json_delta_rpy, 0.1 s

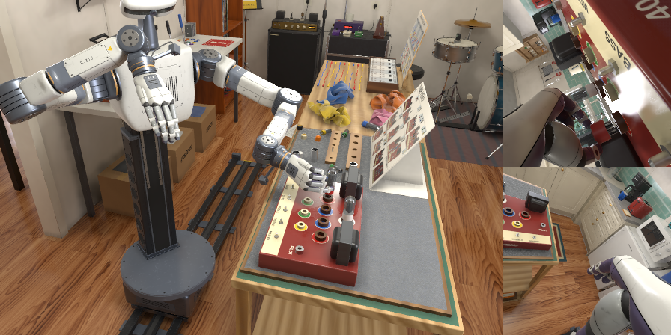R 524 -166 337, 0 0 -100, 100 0 0, 96, tips 15 -12 123, 21 106 124, 4 106 125, -13 107 122, -28 104 102. L 725 253 117, 48 83 -29, -86 50 1, 15, tips 16 -25 125, 16 -65 126, 7 -45 63, -10 -43 55, -22 -42 50. Base. Camera 1423 -538 788, -70 50 -51, 58 82 2

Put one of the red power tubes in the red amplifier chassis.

{"left": {"position": {"x": 0.2, "y": 0.8, "z": -0.5}, "rotation": {"roll": -0.3, "pitch": 0.6, "yaw": 0.0}, "grip": 0.00}}
